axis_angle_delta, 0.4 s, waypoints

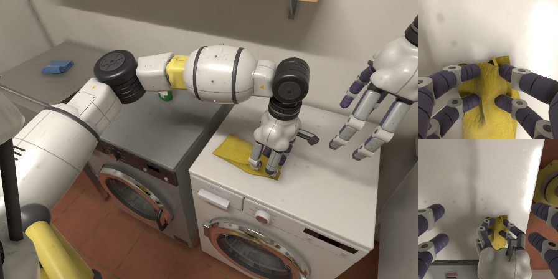R 823 -83 250, -4 17 -98, -97 -25 0, 149, tips 29 -87 234, 29 87 235, -29 88 235, -29 -88 234. L 742 85 29, 2 2 -100, -100 -9 -2, 30, tips 30 29 234, 29 -26 233, -29 -28 233, -29 25 233. Camera 230 -129 704, 49 48 -73, 67 -74 -4

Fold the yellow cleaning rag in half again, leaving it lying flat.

right position: 0.0 0.0 -0.1; gripper: 15.0; thumb: 0.0 -0.1 0.0; index: 0.0 0.0 0.0; middle: 0.0 0.0 0.0; ring: 0.0 0.0 0.0
left rotation: 0.45 0.89 0.10 0.3; gripper: 3.2; thumb: 0.0 0.0 0.0; index: 0.0 -0.1 0.0; middle: 0.0 -0.2 0.1; ring: 0.0 0.3 0.1
